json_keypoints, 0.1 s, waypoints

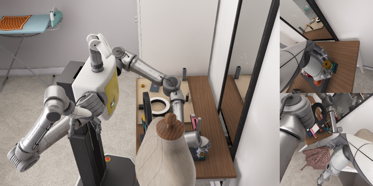R 129 -428 570, -3 -23 -97, 76 63 -17, 104, tips 9 -10 133, 25 112 135, 7 113 135, -11 113 131. L 662 -120 153, -2 -2 -100, -51 -86 3, 33, tips 15 -28 134, 26 -77 135, 7 -77 135, -11 -43 71. Base. Camera 588 -1190 1515, -19 73 -65, 98 22 -4
{"right": {"points": [133.6, -401.3, 686.9, 82.7, -467.5, 580.7, 176.2, -389.3, 559.3], "thumb": [8.8, -10.0, 133.0], "index": [24.9, 112.3, 134.9], "middle": [6.5, 112.7, 135.3], "ring": [-11.4, 113.1, 131.3]}, "left": {"points": [665.0, -118.0, 272.7, 648.8, -143.0, 153.4, 675.8, -97.3, 152.0], "thumb": [14.9, -28.0, 134.0], "index": [25.8, -77.3, 135.5], "middle": [6.8, -77.1, 135.2], "ring": [-10.9, -43.2, 71.1]}, "base": [0.0, 0.0, 0.000]}

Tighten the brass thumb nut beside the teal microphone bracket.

{"right": {"points": [133.9, -400.9, 687.0, 82.4, -466.8, 581.0, 176.1, -388.9, 559.3], "thumb": [8.8, -9.9, 133.1], "index": [24.9, 112.2, 134.9], "middle": [6.5, 112.7, 135.4], "ring": [-11.4, 113.0, 131.4]}, "left": {"points": [664.4, -120.1, 273.5, 651.7, -142.3, 153.9, 671.6, -99.3, 153.2], "thumb": [15.4, -30.3, 134.1], "index": [25.8, -72.6, 135.5], "middle": [6.9, -74.1, 135.2], "ring": [-10.9, -43.3, 70.8]}, "base": [0.0, -0.1, -0.001]}
